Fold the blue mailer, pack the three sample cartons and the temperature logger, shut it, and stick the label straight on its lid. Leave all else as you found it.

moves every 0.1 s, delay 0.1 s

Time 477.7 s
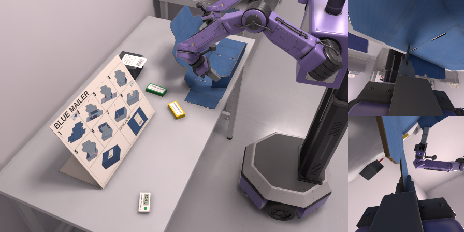C546 R529734622460500408581454464007e621688673 L549750553568573495509498600002e572659526

L508504519498556502500e499523516
L511504518498557502500e502518516
L512505516498557502500e503513513
L514505514498557502500e504508511
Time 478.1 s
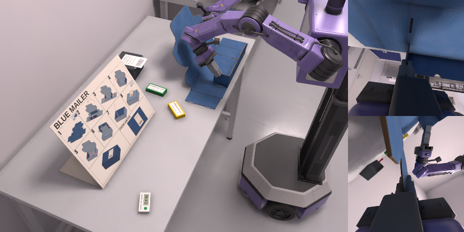C546 R530734622460499408581454465007e621688673 L551750559552574457562502579002e572665531

L516505511498557501500e504503508
L518505508498557501500e504498506
L517504505498551501500e505493504
L508503500500521501500e500496498
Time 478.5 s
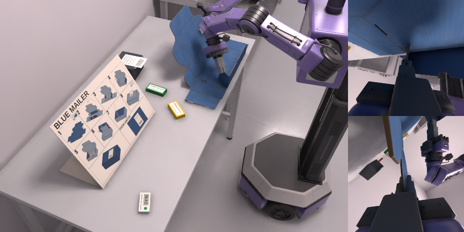C546 R530734622460498409581454465007e621688673 L556750563518574435595505532002e574665533

L496502495502486502500e493502491
L486502489504457501500e485507480
L482502486505442500520e480507468
L483501482507439501500
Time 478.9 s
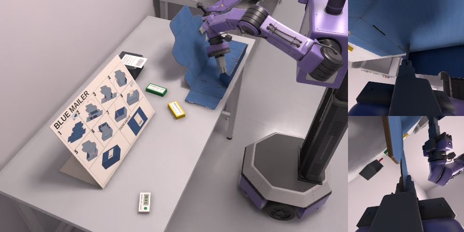C546 R529734622460499409581454465007e621688673 L554750561532575443584505554010e571666529

L485498481509440503500
L484487485509450504500
L481475491508462504500
L475462499505476503500
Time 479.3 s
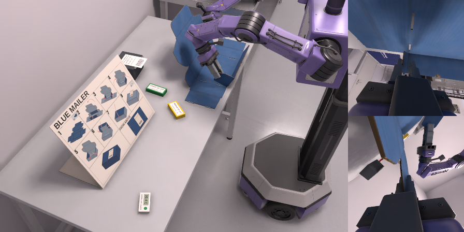C546 R529734622460500408582455464007e621688673 L549748556553581475543500590022e566661515

R502499499501500501500 L470454502504487502478
R510495496504500509500 L473457487511493502500e501483467
R521491491508500519500 L479467466520495503500
R530488487512500527500 L481478449529496505500
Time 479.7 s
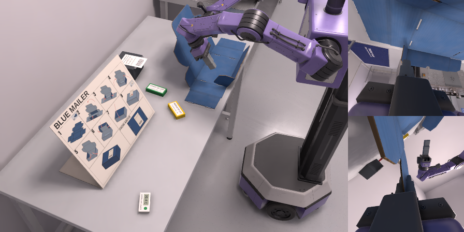C546 R531733622460500409584461463007e623687675 L541736554554584489531493595000e567656506

R536488483514500531500 L478489445533496507500
R539491482514500532500 L465505462534496508500
R537495484514499531500 L452521485534495509500
R527498489510499523500 L443534508533495510500
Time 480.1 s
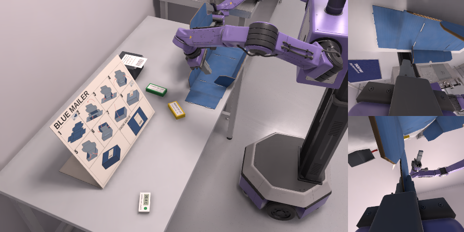C546 R542730616459500409591495459007e633684680 L533735541548585521528462588000e567656482

R516500494506499514500 L438541521533494512500
L437544527532494514500
L440542527531493514500
R501499499 L455532520523495511500
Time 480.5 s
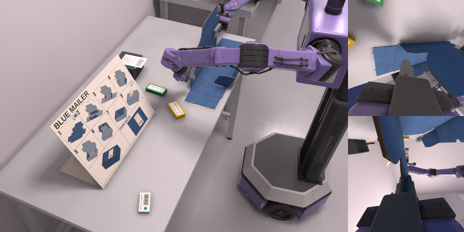C546 R546730615460499409591508460007e637684682 L514747548536578551530438573000e562672480

L473519513
hold
hold
hold
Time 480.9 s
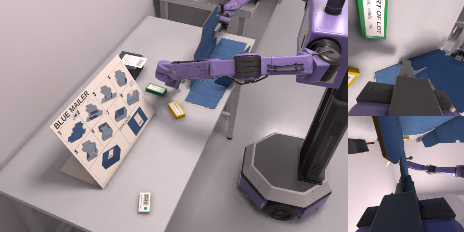C546 R546730615460500408591508460007e637684682 L508751551530573561532432566000e560679482

hold
L506504509
L513506518
L520508526500499500500e499498501
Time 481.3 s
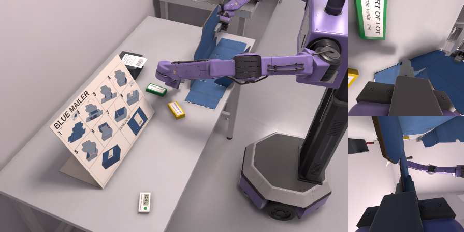C546 R546730615460500408591508460007e637684682 L509752552530573561532432566000e560679482

L523509527
L527507516501496500500
L530504501501494500500
L530501492502492500500
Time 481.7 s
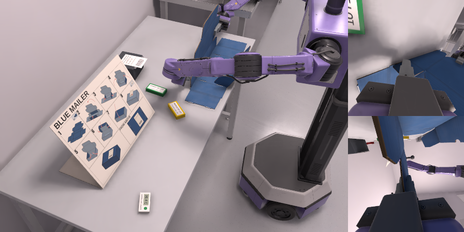C546 R546730615460499408591508460007e637684682 L516755558528573562530432566000e561677479

L529499490503491499500
L528499494505491498500
L527500499507491497500
L527500503508491497500
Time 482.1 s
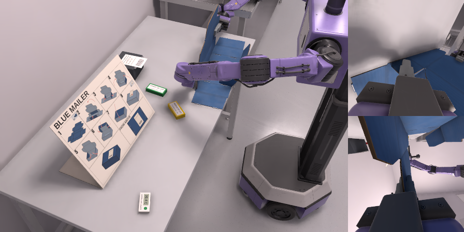C546 R546729615460499408591508460007e637684682 L524754556523571567524429566000e564674471

L526500507509491497500
L525500512509491497500
L524500517509491497500
L521500522508491498500
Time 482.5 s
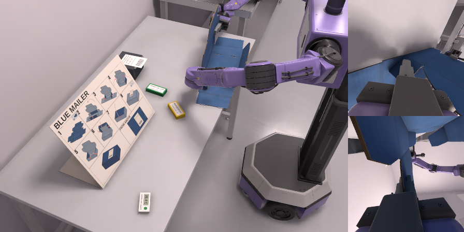C546 R546729615460499408591508460007e637684682 L532754559518563576515422561000e568675463

L517500524507490499500
L511500524505490499500
L508500522503490499500
L506500523501491500500
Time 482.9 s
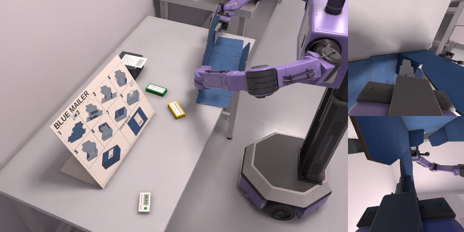C546 R547730616460499408591508460007e637684682 L536754565510557582507418557000e568677461

L504500525500492500500
L501500528499492501500
R498501491 L499500530498493500500
L497500531498494501500
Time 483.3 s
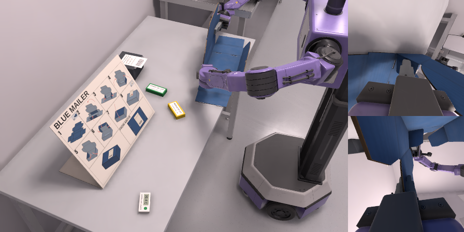C546 R547729618459500409591508459007e638684682 L535754569501555583500417555000e568678462

L496500527497496501500
L494497506
L493493480496503501500
L493488457493508502500
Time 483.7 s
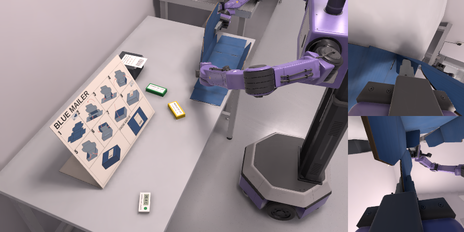C546 R547729618459499409591508459007e638684682 L532754570496555583496417555000e567678462

L494486439489513502500
L494485429485517503500e520467481
L496484425482521503500
L496485424480524503500
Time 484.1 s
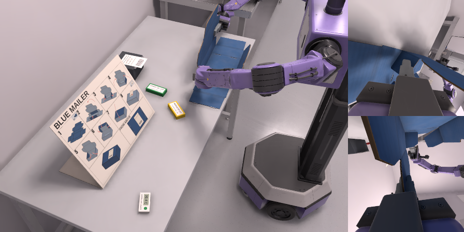C546 R546730615460500408591508460007e637684682 L530749552506564576507423564000e573669456

R500499501 L496486423480525503500
R501496503498500501500 L498492424481523503500
R502492506496500502500 L500500426483520503500
R504489509494500503500 L504515431488514502500
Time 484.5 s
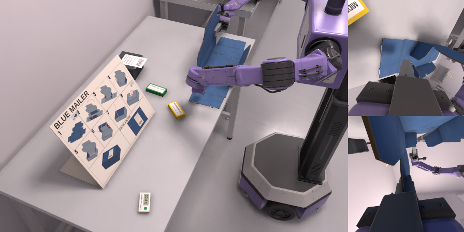C546 R546729615460499408591508460007e637684682 L530746533518576562524435572000e577664453

R505487510493500504500 L506528439492509501500
R505487511492500504500 L506528456
R504488509492500504500 L505520475498503499500
R503491507 L505510496503501498500
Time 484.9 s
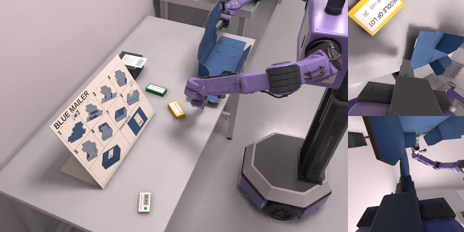C546 R548725618460491409591508459007e639685683 L531754515522581554532442575000e580665448

R502495505 L508505513508501496500
L511504524514500494500
L513505528518500492500
L512505528519500492500
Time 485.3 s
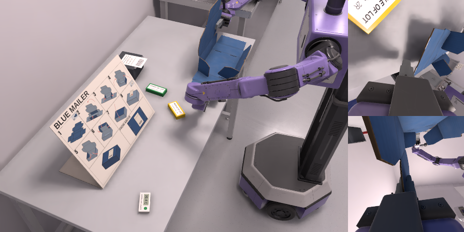C546 R548724619460487409591509459007e640686683 L533755519526576560530435569000e579668448

R499500500 L511502527517500493500
R493502500501500500500 L504492526
R486505500503500499500 L497480526504500498500
R481507500504500499500 L492471527500500500500e494490510
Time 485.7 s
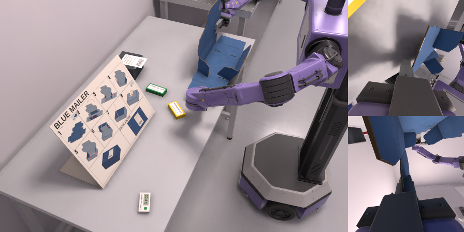C546 R547725620460489409591509459007e639686682 L536754528531563571525422558000e577674449

R478508500504500498500 L489467529497500501500
R477508500503500498500 L489469531496500502500
R476508500504500498500 L489471532496500502500
R474507502 L487474534496499502500
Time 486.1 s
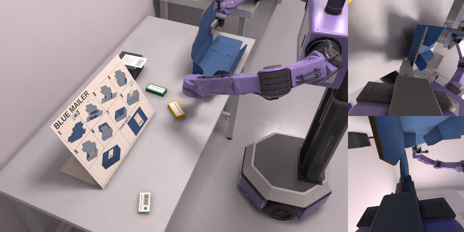C546 R540727620460495409591508460007e633685680 L533745536531566569527425560000e575669454

R472505505503500499500 L484476537496499502500
R470504508 L482479539496499502500
R469504509 L481481540496500502500
R468503510502500500500 L482485541496500502500
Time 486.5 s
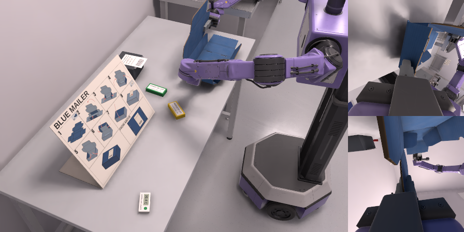C546 R532728622460498408591508460007e625687676 L528738547529569566528428564000e570664463

R469503509502501500500 L483487541496500502500
R477504506503501499500 L492489541496500502500
R486506503503501499500 L501491538496499502500
L506494527497500502500
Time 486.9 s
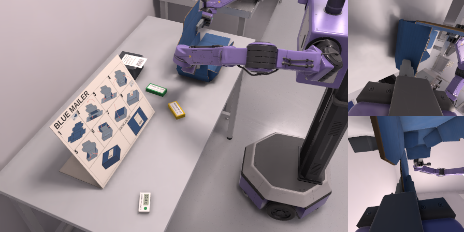C546 R524730625460500408591508460007e619689672 L524735559528573563529431567000e567661474

hold
L503499506499500501500
L500500502
hold
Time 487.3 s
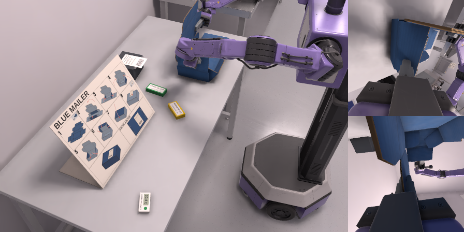C546 R524730625460499409591508460007e619689671 L526734563527574561530433568000e567660477

hold
L510502502500492500516
L519505503500484500536
L523509500499472500500
L521512494498463501524
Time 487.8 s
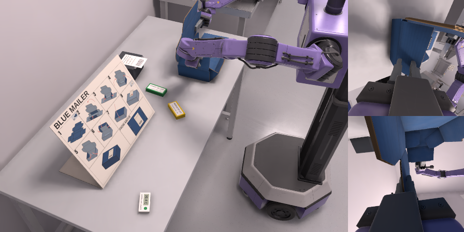C546 R523730625460499409591508460007e619689671 L528735564521574563524433571036e569656473

L519516490499453500500
L518517488501447500522
L520518489502444500500
L520516491501444500512
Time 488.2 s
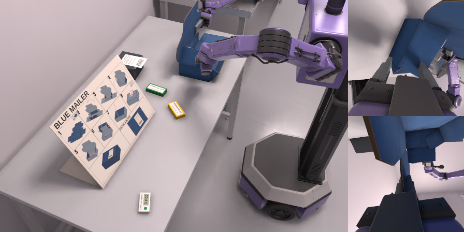C546 R524730625460499409591508460007e619689671 L535739562491575566489433574082e577645471

L520514495499445500500
L519511499498446500500
L515508504498448500500
L512506507498453501500
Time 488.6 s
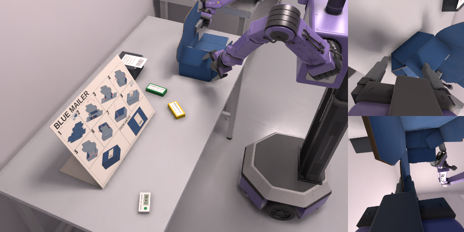C546 R524730625460499409591508460007e619689671 L541743561457575551450433556094e583633491

L508503507499466501500e525485572
L505502505499480501500e518493546
hold
L501501502
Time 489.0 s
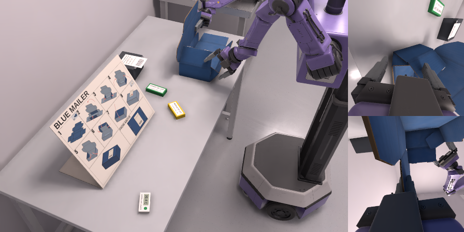C546 R524730625460500408591508460007e619689671 L543744563442575532434433535094e589629508

hold
L500501501500500500500
hold
hold
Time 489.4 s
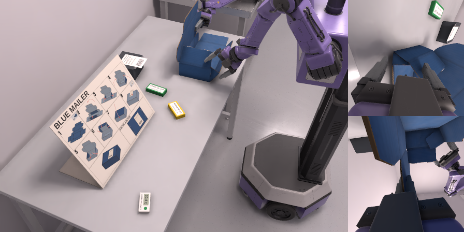C546 R524730625460500409591508460007e619689671 L543744563441574531434433534094e589629509

R499502499502497499500 L499500504501498502500
R500502499502494499500 L498500508502497504492
R501501499502492500500 L495499512502503504500
R501501499502491500500 L490499513501511502485
R501501499502490500500 L486499513499521498500
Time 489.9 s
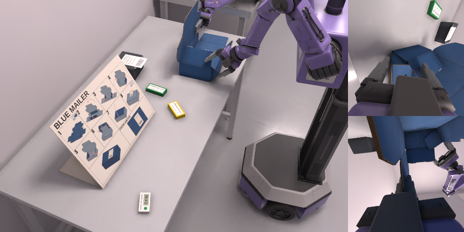C546 R524730625465500406593508465007e616691669 L543744565438572532436430533078e588630510

R501501499502490500500 L484500512496527494494
R501501499501490500500 L483501511493533491500
R501501499501490500500 L484502509490534490500
R501501499 L488504508489529490500
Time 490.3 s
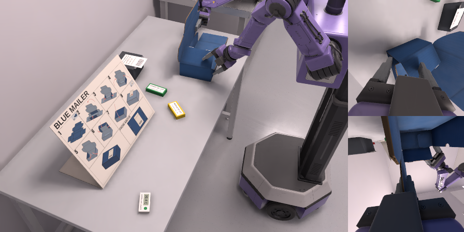C546 R524730625474501403596509474007e612693665 L538744569453576544444435552072e584632503

L492506507488522490500
L495509506487514490500
L498512505487510491496
L499514504490508494500
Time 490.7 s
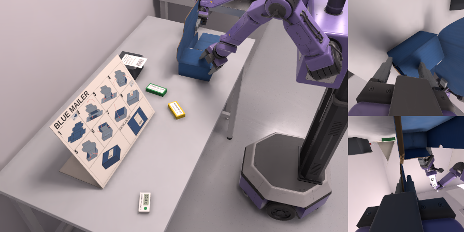C546 R524730625478501403597509478007e611694664 L536745570471586543453448571072e586632510

R501501498500498499500 L500514503493506496497
L500516503496505498500
L499516502497502498500
L499515502496501498500
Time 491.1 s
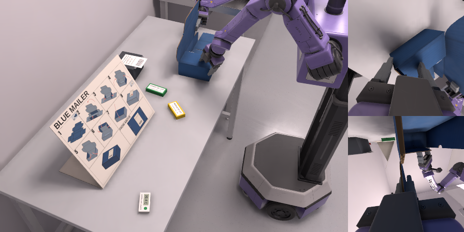C546 R525730625478501402597509478007e611694664 L536749571479590538455457578068e586634515

L499515501496500498496
L500516500494500497500
L501517500493500495490
L502518499489500493500
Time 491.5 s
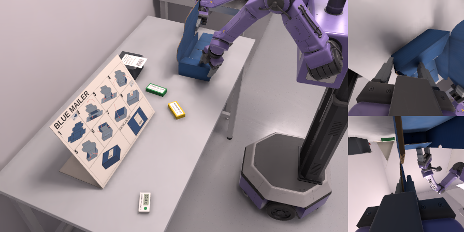C546 R525730625478501402597509478007e611694664 L536751570481592533455462581062e587635520

L501516499487501492490e505514531
R499501498500501499500 L499514497484510492490e498516523
R499501498500503499500 L496512498483521492500e486520511
R499501497500504499500 L491512499484532494500e477523501
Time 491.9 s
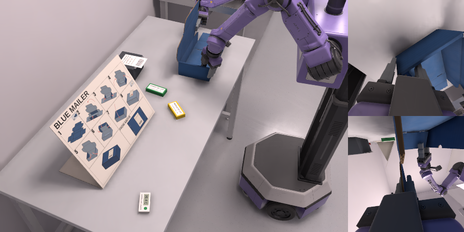C546 R524730625477501403597509477007e612694665 L537755569490597520457478587051e588639527

R499501498 L490509499488528497500e480519498
R499501498501502499500 L492506500494519499500e487512498
L495504501498509500503e494506499
Le497502500
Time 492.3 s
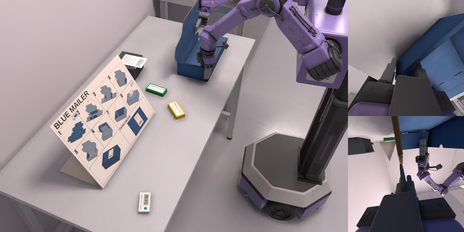C546 R524730625474501404596509474007e613693666 L535757569498600509480490598050e583643527

L499502500500501500497
L499501500
hold
hold
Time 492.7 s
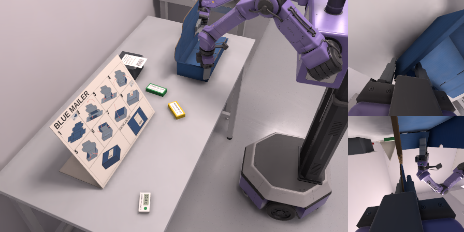C546 R524730625473501404596509473007e613692666 L535757569499600509483491598052e582643527

R500500500500500500500 L500500500500500500500
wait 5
R499501500500501500500 L496502502495514500490
R499501499501502500500 L493503503490529501490e491514504
R499501498501503500500 L489505506486542502500e488520506
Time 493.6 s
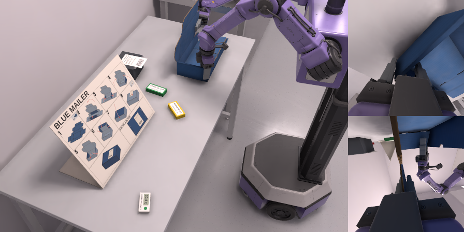C546 R524730625472501404596509472007e614692667 L535757569499600507488493599044e582645527

R499502497501503499500 L487505506484545502490e485523504
L488504503484535502493e490520506
L490502499486521503490e495514508
L492501495489509503491e499508507
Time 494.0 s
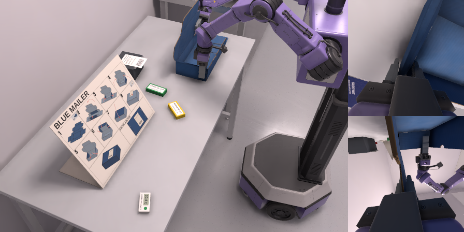C546 R524730626468501405594510469007e615691668 L531758569497600492530508595039e578650528

L494500495493503503490e499505504
L496500494494501502490e499504503
L497500496496500501490
hold
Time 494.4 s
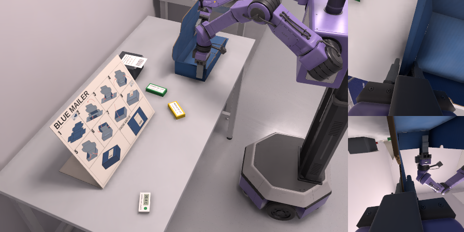C546 R524730625468501405594510468007e615691668 L530758568494599487535514593035e578651528

L499501498
hold
hold
hold
L498501501496502500514
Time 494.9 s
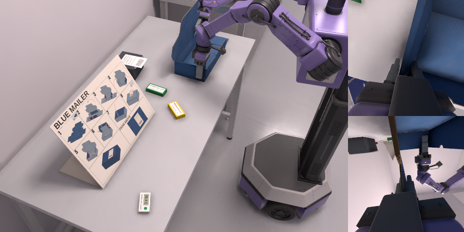C546 R523730625468501405594510468007e615691668 L530758568494599488536514592034e577651527

L496502503496505500500
L494505504495506501500
L491508504494504502500e497514509
L490510503494502503500e495516508
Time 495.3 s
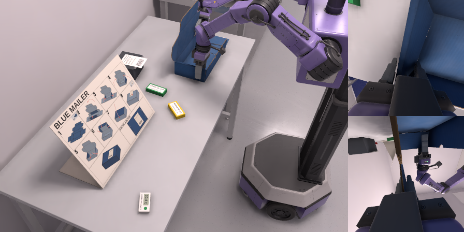C546 R524730625468501405594509469007e615691668 L529759569493599485540517590048e577653529

L490510502e494516505
L492508500498500501497e494511501
L494506498500500500500e495506497
L496503496502500499490
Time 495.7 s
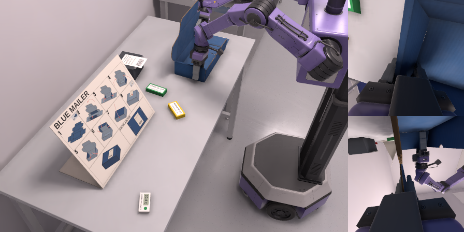C546 R524730625468501405594509468007e615691668 L526761569491598480540521589047e575657530

L496502495502500499490
L497502495502500499490
L497502495502500499490
L497502496501499500490
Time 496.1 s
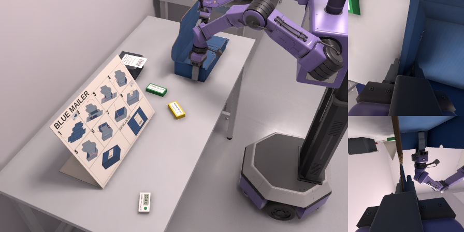C546 R524730625468501405594509468007e615691668 L525761568493598484541518589034e574656527

L498502497500499500490
L498503498499499500490
L499503499499499501490
L499503500498499501490
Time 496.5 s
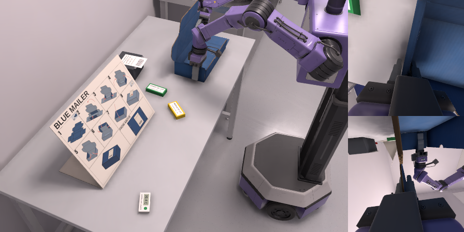C546 R524730625468501405594509468007e615691668 L525761567494599486541516590022e573656526

L500503501498500501490
L500503501498500501490
L500503501498500501490
L500503501498499501495
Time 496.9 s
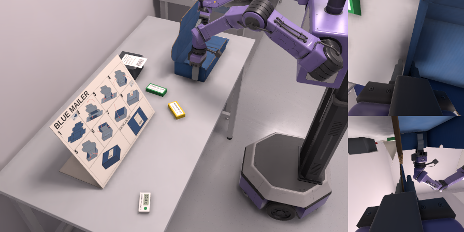C546 R524730625468501405594509468007e615691668 L525761567494599486541515590019e573656525

L500502501499499500500
L500502502501499500495
L501503502503499499500
L501505503505499498500
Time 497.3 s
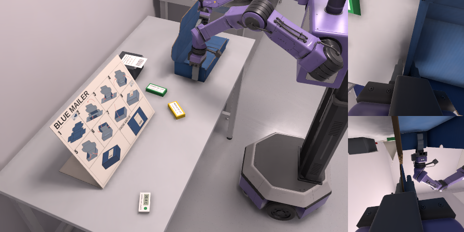C546 R524730625468501405594509468007e615691668 L525761567494599487541514590019e573656525

L501507503507499497504
L501508504508500497500
L502510504507500497504
L502510504506500497500
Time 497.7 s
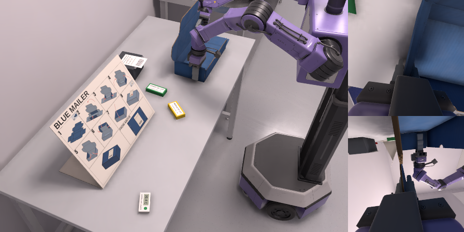C546 R524730625468501405594509468007e615691668 L525761568497600494541507591016e571656522

L502510503503499498504
hold
L501507502500499499504
hold
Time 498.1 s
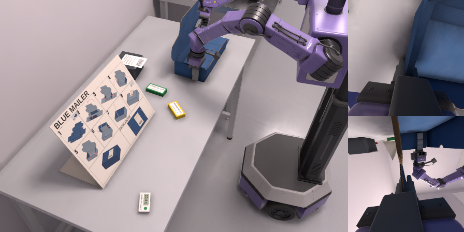C546 R524730625468501405594509468007e615691668 L525762568499600499542501591014e570657519

hold
hold
R500501500501499499519 L501505501500500500490
R501501504 L500503500
R506501521
